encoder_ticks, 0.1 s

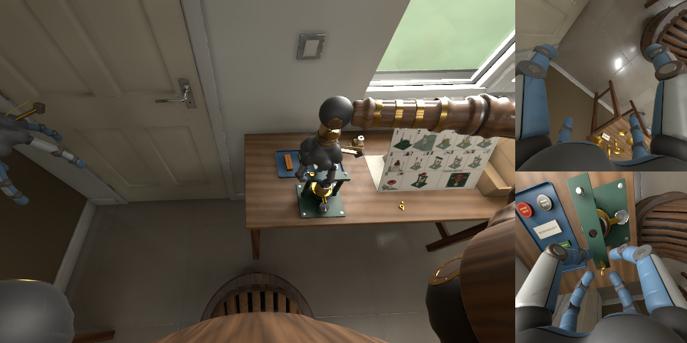R joints 57 86 -108 128 75 -79 -47, 516 -221 181, 0 -1 -100, -50 87 -1, 51, tips 0 -34 179, 34 0 179, 1 36 179, -34 0 179. L joints -90 -66 109 111 73 -115 103, 500 609 315, 0 0 -100, 0 -100 0, 195, tips 0 110 179, 110 0 179, 0 -110 179, -110 0 179. Torso joints 384. Base. Camera 105 -2 855, 54 -3 -84, -5 -100 0
2698,3022,821,3502,2903,1148,1512,51,0,-34,179,34,0,179,1,36,179,-34,0,179,1025,1295,3292,3313,2877,736,3222,195,0,110,179,110,0,179,0,-110,179,-110,0,179,384,0,0,2048

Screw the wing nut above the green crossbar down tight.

2698,3022,821,3502,2903,1148,1511,58,0,-38,179,39,0,179,0,39,179,-39,0,179,1024,1295,3292,3313,2877,736,3222,195,0,110,179,110,0,179,0,-110,179,-110,0,179,384,0,0,2048
